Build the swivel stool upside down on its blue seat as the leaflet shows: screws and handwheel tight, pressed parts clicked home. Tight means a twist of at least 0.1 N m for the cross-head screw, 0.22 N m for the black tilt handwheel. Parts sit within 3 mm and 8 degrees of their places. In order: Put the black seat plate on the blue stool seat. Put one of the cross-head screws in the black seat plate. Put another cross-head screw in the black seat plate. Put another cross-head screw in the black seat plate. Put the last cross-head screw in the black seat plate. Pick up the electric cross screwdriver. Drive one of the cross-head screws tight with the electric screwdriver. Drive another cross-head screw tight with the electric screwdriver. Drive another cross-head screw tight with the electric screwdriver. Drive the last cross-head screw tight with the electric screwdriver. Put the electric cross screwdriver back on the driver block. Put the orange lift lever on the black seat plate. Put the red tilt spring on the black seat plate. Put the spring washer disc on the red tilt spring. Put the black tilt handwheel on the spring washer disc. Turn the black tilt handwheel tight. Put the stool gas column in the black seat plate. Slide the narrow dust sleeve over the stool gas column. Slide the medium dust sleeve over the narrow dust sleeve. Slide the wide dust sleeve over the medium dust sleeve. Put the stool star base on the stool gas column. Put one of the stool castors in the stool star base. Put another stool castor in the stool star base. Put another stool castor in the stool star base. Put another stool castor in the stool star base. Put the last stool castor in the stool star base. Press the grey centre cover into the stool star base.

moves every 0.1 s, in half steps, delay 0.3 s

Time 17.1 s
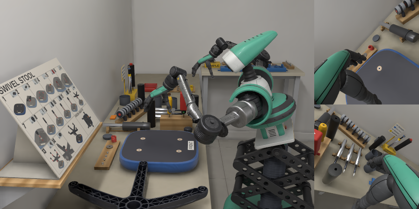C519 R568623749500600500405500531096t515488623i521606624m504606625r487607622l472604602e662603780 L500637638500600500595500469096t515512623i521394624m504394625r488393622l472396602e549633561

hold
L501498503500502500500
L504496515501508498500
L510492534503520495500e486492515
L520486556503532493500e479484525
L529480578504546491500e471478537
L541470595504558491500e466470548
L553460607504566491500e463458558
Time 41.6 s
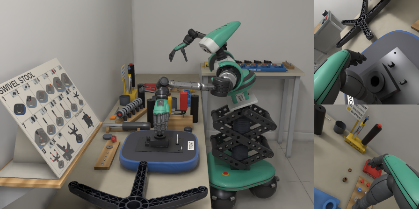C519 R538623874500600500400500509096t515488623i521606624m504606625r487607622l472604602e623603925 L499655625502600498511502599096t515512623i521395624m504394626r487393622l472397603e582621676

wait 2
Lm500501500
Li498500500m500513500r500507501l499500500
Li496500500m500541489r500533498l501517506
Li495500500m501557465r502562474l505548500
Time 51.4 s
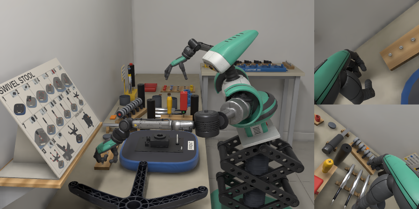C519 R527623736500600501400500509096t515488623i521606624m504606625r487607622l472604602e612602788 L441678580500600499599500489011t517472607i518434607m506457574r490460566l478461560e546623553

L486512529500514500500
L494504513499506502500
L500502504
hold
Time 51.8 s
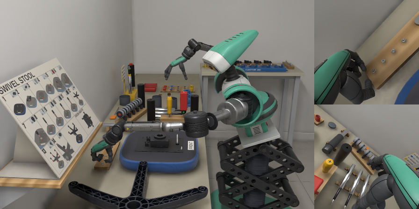C519 R527623736500600500400500509096t515488623i521606624m504606625r487607622l472604602e612603788 L434685593501600500595500468011t517472607i518434607m506457574r490460566l478461560e537627562

hold
Lt500498499i500502500
L499502502t500496498i500503499m500500499r500500499l500500499
L496506503t500498500i500502501m500499500l501500500
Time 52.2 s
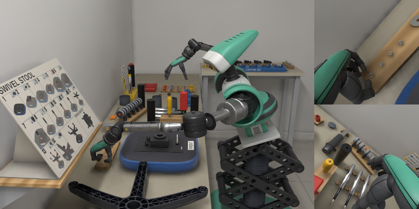C519 R527623736500600500400500509096t515488623i521606624m504606625r487607622l472604602e612603788 L433686595500600500594500465011t517472607i518434607m506457574r490460566l478461560e536628563

L496508505t500497499i500503499m500500499l500500499
L497506505t501493497i501507497m500500497r500500497l500500498
L498506504t500501500i500501500m500500501r500500501l500501500
L499508502i500498501r500500501l500500501
L499508502i499496502m500500502
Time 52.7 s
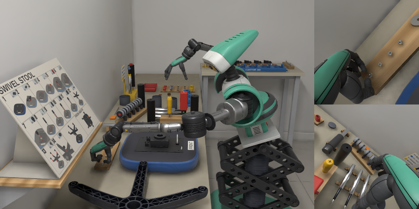C519 R527623736500600500400500509096t515488623i521606624m504606625r487607622l472604602e612603788 L433687595500600500594500465008t518469606i518436608m506456574r490460566l479461559e536628564

L499508502t500502501
L500508500
L502510501
L502510501
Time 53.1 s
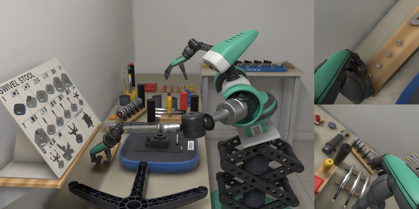C519 R527623736500600500400500509096t515488623i521606624m504606625r487607622l472604602e612603788 L432689596500600500594500465007t518469606i518437607m506456574r490460566l478461560e535629564

L500498500
hold
hold
hold
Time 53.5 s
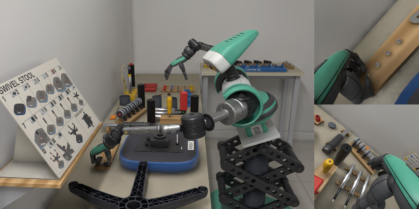C519 R527623736500600500400500509096t515488623i521606624m504606625r487607622l472604602e612602788 L432690596499600500594501465008t518470606i518437607m506457574r490460566l478461560e535630565

hold
hold
L503500499t500498500i500502500
Lt500495500i501505500
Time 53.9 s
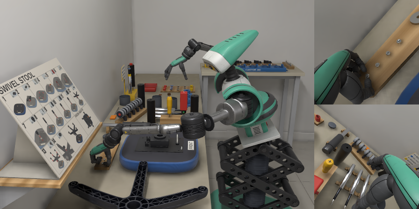C519 R527623736500600500400500509096t515488623i521606624m504606625r487607622l472604602e612603788 L432690596500600500594500465008t518470606i518436608m506457574r490460566l478461560e535630565

hold
Li501505500
Lt500502500i500505500
Lt500504500i500505500
Lt500502500i500500499
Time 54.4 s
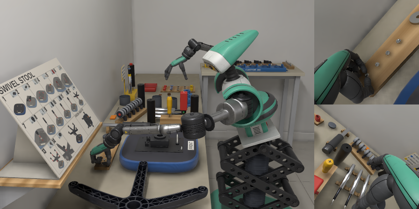C519 R527623736500600500400500509096t515488623i521606624m504606625r487607622l472604602e612603788 L432690596500600500594500465003t518466606i518440608m506457574r490460566l478461560e535630564

Lt500499499i500500499m500500499r500500498l501500498
Lt500497499i500500499m500500497r500500497
L500500500l501500497
Lm500500497r500499498
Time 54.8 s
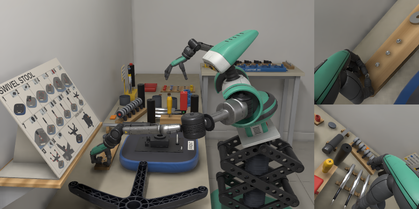C519 R527623736500600500400500509096t515488623i521606624m504606625r487607622l472604602e612603788 L432690596500600500594500465003t518469606i519444608m506457574r490460566l478461560e535630564

L500502500i500501500
hold
Lm500500499r499500499
L500500500501500498500
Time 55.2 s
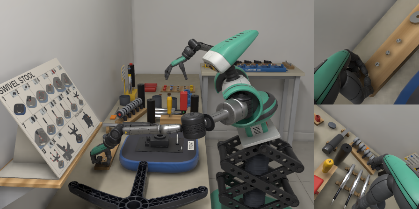C519 R527623736500600500400500509096t515488623i521606624m504606625r487607622l472604602e612603788 L432690596500600500594500465001t518466606i519444607m506457571r490460563l479461557e535630565

hold
hold
hold
L500488500
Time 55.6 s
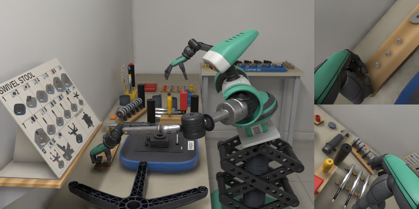C519 R527623736500600500400500509096t515488623i521606624m504606625r487607622l472604602e612603788 L432690596500600500594500465001t518466606i519444607m506457569r490459562l479461556e535630565

L502476501
L504458502500502500500
L509444504502504501500
L530432512503512499500
L553428523504522497500
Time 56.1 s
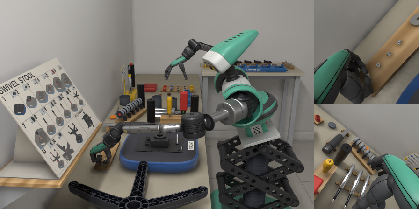C519 R527623736500600500400500509096t515488623i521606624m504606625r487607622l472604602e612603788 L432688596501600500594500465001t518466606i519444607m506457569r490459562l479461556e535629564

L567430528506528496500
L577438530506530496500e539480461
L585456530503532499500e544484459
L592474531497534501500
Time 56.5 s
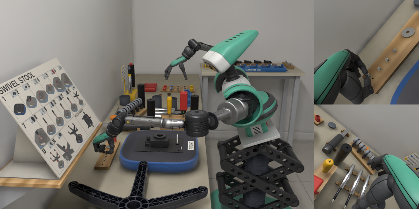C519 R527623736500600500400500509096t515488623i521606624m504606625r487607622l472604602e612603788 L439674599501600502590500457001t518466606i519444607m506457569r490459562l479461556e539625559

L596494531497534501500
L593508527497532501500
L578522522499526502500
L555528515499518502500
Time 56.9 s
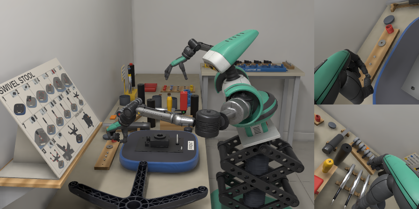C519 R527623736500600500400500509096t515488623i521606624m504606625r487607622l472604602e612602788 L456665605501600502578500437001t518466606i519444607m506457569r490459562l479461556e549622551

L530532508500510500500
L510530503
L502518501
hold
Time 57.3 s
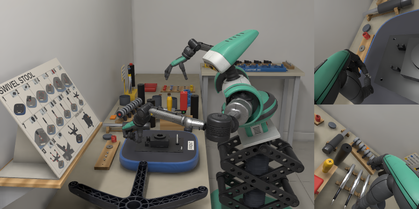C519 R527623736500600500400500509096t515488623i521606624m504606625r487607622l472604602e612602788 L473669610499600500565501424001t518466606i519444607m506457569r490459562l479461556e558624544

hold
hold
L500500500
hold
L499500502
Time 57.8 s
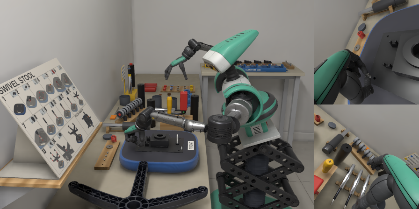C519 R527623736500600500400500509096t515488623i521606624m504606625r487607622l472604602e612602788 L474673610500600500564500423001t518466606i519444607m506457569r490459562l479461556e558625544

L499500502
Lt500499500i500502499l500499499
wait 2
L504502497501500503500
L506506496503500504500
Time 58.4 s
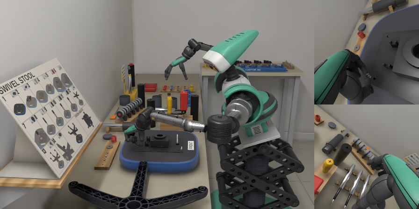C519 R527623736500600500400500509096t515488623i521606624m504606625r487607622l472604602e612602788 L474673610500600500564500423001t518466606i519444607m506457569r490459562l479460556e558625544

L508508497503500504500
L505508498503500504500
L503506499
hold
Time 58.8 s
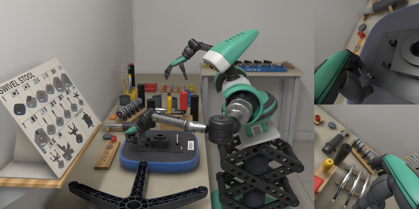C519 R527623736500600500400500509096t515488623i521606624m504606625r487607622l472604602e612602788 L474674610498600502564502423001t518466606i519444607m506457569r490459562l479460556e559626544

hold
L499502502
L499504502
L500508500
L500508500
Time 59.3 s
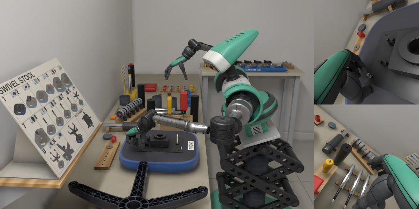C519 R527623736500600500400500509096t515488623i521606624m504606625r487607622l472604602e612602788 L475675610497600503564504423001t518466606i519444607m506457569r490459562l479460556e561626543

L500510500
L500508500
L501506498
hold
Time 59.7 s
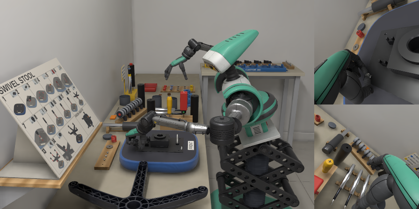C519 R527623736500600500400500509096t515488623i521606624m504606625r487607622l472604602e612602788 L475677610497600503564504423001t518466606i519444607m506457569r490459562l479460556e560626543

hold
hold
L500500500
L500504500
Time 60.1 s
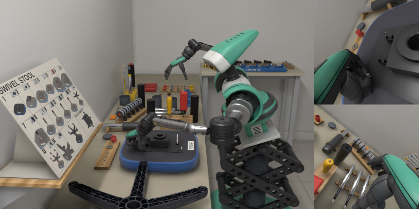C519 R527623736500600500400500509096t515488623i521606624m504606625r487607622l472604602e612602788 L475678610497600503564504423000t518466606i519444607m506457569r490459562l479460556e560627543

L502506501
L502506501
L500498500
L500498500
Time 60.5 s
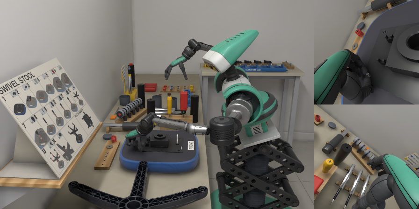C519 R527623736500600500400500509096t515488623i521606624m504606625r487607622l472604602e612602788 L475678610497600503564504423000t518466606i519444607m506457569r490459562l479460556e560627543

hold
hold
hold
hold
L500496500
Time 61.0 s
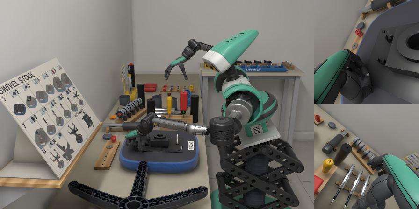C519 R527623736500600500400500509096t515488623i521606624m504606625r487607622l472604602e612602788 L475678610497600503564504423000t517466606i519444607m506457569r490459562l479460556e560627543

L500488500i500501500
L500472500t500501500i500499500
L497460501
L477458498500496500500t500505500i499493500m500500502r500500502l500500501
L447464495499490497500t500506501i499491500l500500502
L418478492499486497500m500500502r500501503
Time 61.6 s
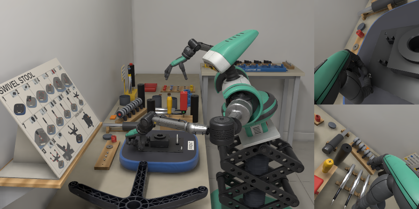C519 R527623736500600500400500509096t515488623i521606624m504606625r487607622l472604602e612602788 L474676610497600503564504423000t517466606i519444607m506457569r490459562l479460556e560626543

L399494489499482497500t500502500m500500502r500500502l500500502
L392502488498480499500i500499501m500500503r500500502e428494557
L391504488496480498500
L395514487496480498500l501501501
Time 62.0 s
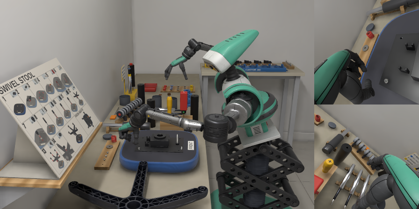C519 R527623736500600501400500509096t515488623i521606624m504606625r487607622l472604602e612602788 L464668609498600502568503427010t517471607i518436607m506457571r490459564l478460557e553625547

L407534491498480499500
L439560493
L475574497
L495564497498498504500
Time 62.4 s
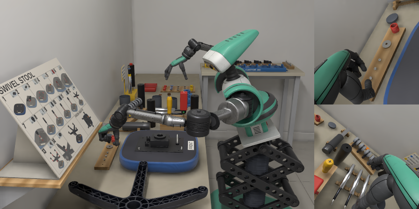C519 R527623736500600501400500509096t515488623i521606624m504606625r487607622l472604602e612602788 L441669606501600501578500437011t517472606i518435608m506457574r490459565l478460559e537625562

L499542497
L501522498e498502499
hold
hold
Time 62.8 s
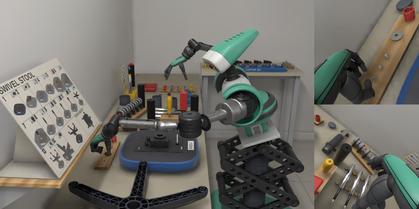C519 R527623736500600501400500509096t515488623i521606624m504606625r487607622l472604602e612602788 L433683606501600501581500442011t517472606i518435608m506457574r490459566l479461559e532631569

hold
hold
hold
L500502500t500499500i500502499
L500506500t500498500m500500498r500500499l500500499
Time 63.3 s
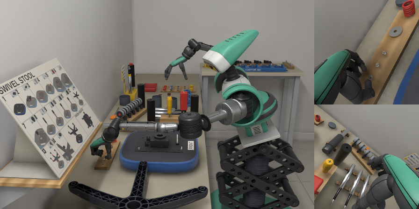C519 R527623736500600500400500509096t515488623i521606624m504606625r487607622l472604602e612602788 L433685606500600500581500442011t517472606i518435608m506457574r490459566l479461559e532631569

L502510501t500499500m499500500r500500501l500500501
L502510501498500499500t500498500i500502500m500500499r500500499l500500499
L502510501t500499500i500500501m500500501r500500501l500500501
L500510500i500501500m500499500r500500499l500500499
L500510500i500499500m500500501r500500501l501500501
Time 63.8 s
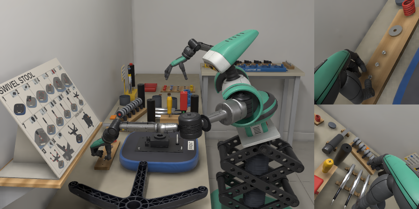C519 R527623736500600500400500509096t515488623i521606624m504606625r487607622l472604602e612602788 L433687606500600500581500442009t517471606i518436607m506457573r490460565l479461559e532632569

L500508500
L502508501m500500501
L502508501
L500498500
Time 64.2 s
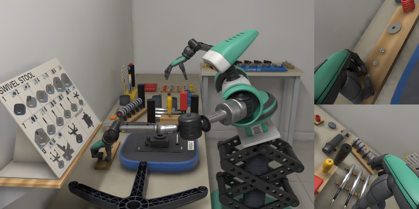C519 R527623736500600500400500509096t515488623i521606624m504606625r487607622l472604602e612602788 L433689606500600500581499442008t517469606i518437608m506456573r490460565l478461559e532633570

hold
hold
hold
hold
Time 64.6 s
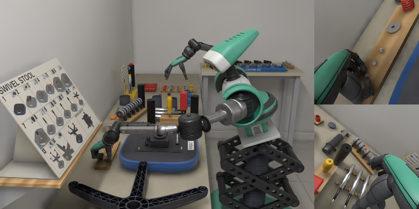C519 R527623736500600500400500509096t515488623i521606624m504606625r487607622l472604602e612602788 L433690606500600500581500442008t517469606i518436607m506456574r490460566l479461560e532633570

hold
Lt500498500i500502500
Lt500495500i500505500
hold
Li500505500
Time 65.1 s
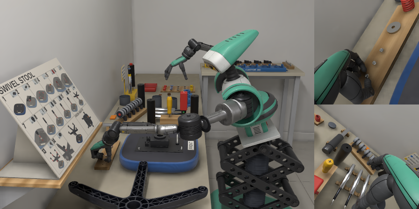C519 R527623736500600500400500509096t515488623i521606624m504606625r487607622l472604602e612602788 L433690606500600500581500442008t517469606i518436607m506456574r490460566l479461560e532633570

Lt500503500i500505500
Li500505500
Lt500502500i500500499
L503502499t500499499i500500499m500500498r500500498l500500498
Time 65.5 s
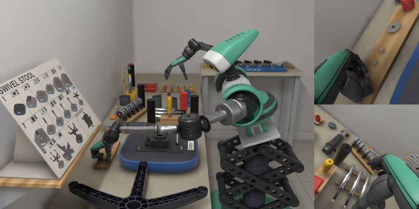C519 R527623736500600500400500509096t515488623i521606624m504606625r487607622l472604602e612602788 L433690606500600500581500442001t517465606i518441608m506456574r490460566l479461560e532633570

Lt500497499i500500499m500500497r500500497
Ll500500497
Lm500500497r500500497
L500502500i500501500
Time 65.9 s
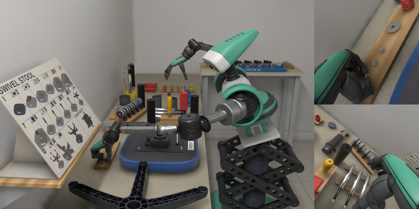C519 R527623736500600500400500509096t515488623i521606624m504606625r487607622l472604602e612602788 L433690606500600500581500442003t517467606i519443607m506456573r490460565l479461559e532633570

hold
Lr500499499
hold
hold
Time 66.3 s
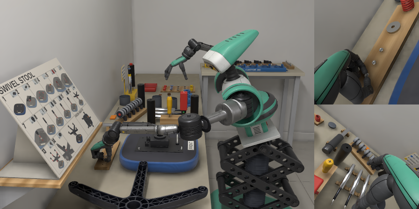C519 R527623736500600500400500509096t515488623i521606624m504606625r487607622l472604602e612602788 L433690606500600500581500442001t517466606i519443607m506456570r490460562l479461557e532633569

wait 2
L500490500
L500476500
L501458503
L507446508500498500500
L526438524500488500500
L546434538500476500500
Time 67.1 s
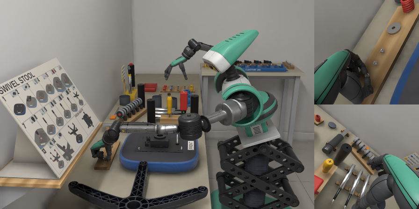C519 R527623736500600500400500509096t515488623i521606624m504606625r487607622l472604602e612602788 L433688606500600500581500442001t517466606i519443607m506456570r490459562l479461556e532632569

L557432547502472501500
L560432551503472499500e525458470
L563440553501470498500
L566448556501468498500
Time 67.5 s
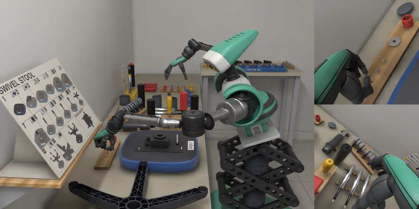C519 R527623736500600500400500509096t515488623i521606624m504606625r487607622l472604602e612602788 L438675610500600499586500450001t517466606i519443607m506456570r490459562l479461556e536626563

L568462557502466496500
L570478558502466496500
L569500560501466498500
L569514560499466497500
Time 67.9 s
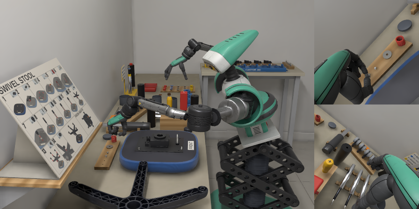C519 R527623736500600500400500509096t515488623i521606624m504606625r487607622l472604602e612602788 L452663621499600500596501470001t517466606i519443607m506456570r490459562l479461556e541619558

L570524558499466497500e477492529
L565528553501468498500e475492533
L551532542501474498500e477500529
L535536528501482498500e482506524
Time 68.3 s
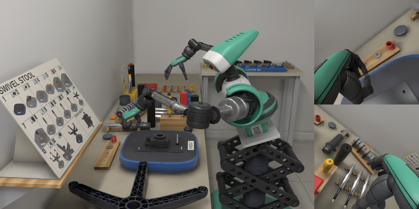C519 R527623736500600501400500509096t515488623i521606624m504606625r487607622l472604602e612602788 L467662633499600500600501496001t517466606i519443607m506456570r490459562l479461556e539616560

L517534515
L506528505501498498500
L503518499
hold
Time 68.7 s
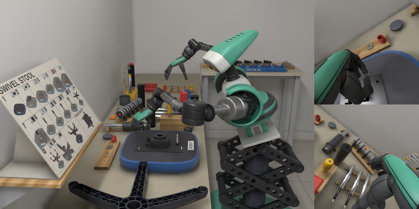C519 R527623736500600500400500509096t515488623i521606624m504606625r487607622l472604602e612602788 L478668642499600500599501515001t517466606i519443607m506456570r490459562l479461556e535616566

L500500500
hold
hold
hold
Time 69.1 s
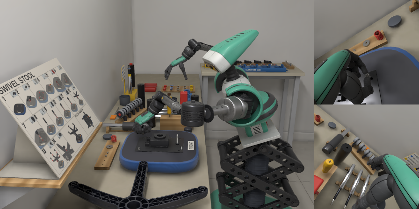C519 R527623736500600500400500509096t515488623i521606624m504606625r487607622l472604602e612602788 L479672643500600500599500516001t517466606i519443607m506456570r490459562l479461556e534618566

L501502498501500503500
L502504496502500505500
L503506495502500505500
L503506495504500506500
L500508496502500505500
L500508496502500505500t500499500i500502499l500499499
